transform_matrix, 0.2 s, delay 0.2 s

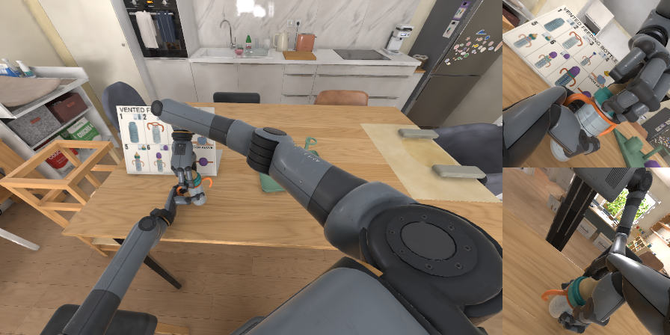R 605 -73 136, -1 1 -100, -86 51 1, 52, tips 17 13 123, 27 82 125, 6 81 125, -14 42 56. L 605 -79 68, 2 -99 -12, -100 -2 0, 45, tips 17 -15 124, 26 -76 125, 6 -77 124, -15 -78 121. Head -30 45. Camera 121 -41 619, 62 -35 -70, -50 -87 0
right matrix: -0.510 -0.860 -0.005 0.605 -0.860 0.510 0.009 -0.073 -0.005 0.009 -1.000 0.136; gripper: 0.052; thumb: 0.017 0.013 0.123; index: 0.027 0.082 0.125; middle: 0.006 0.081 0.125; ring: -0.014 0.042 0.056
left matrix: -0.003 -1.000 0.017 0.605 -0.121 -0.016 -0.993 -0.079 0.993 -0.005 -0.121 0.068; gripper: 0.045; thumb: 0.017 -0.015 0.124; index: 0.026 -0.076 0.125; middle: 0.006 -0.077 0.124; ring: -0.015 -0.078 0.121
head: -0.521 0.780

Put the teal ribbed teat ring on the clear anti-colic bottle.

right matrix: -0.952 -0.306 -0.001 0.606 -0.306 0.952 0.005 -0.075 -0.001 0.005 -1.000 0.135; gripper: 0.037; thumb: 0.018 0.026 0.122; index: 0.026 0.074 0.125; middle: 0.006 0.074 0.124; ring: -0.013 0.042 0.056
left matrix: -0.001 -1.000 0.017 0.605 -0.121 -0.017 -0.993 -0.078 0.993 -0.003 -0.121 0.067; gripper: 0.030; thumb: 0.021 -0.054 0.113; index: 0.025 -0.054 0.119; middle: 0.006 -0.065 0.121; ring: -0.016 -0.072 0.120
head: -0.519 0.780
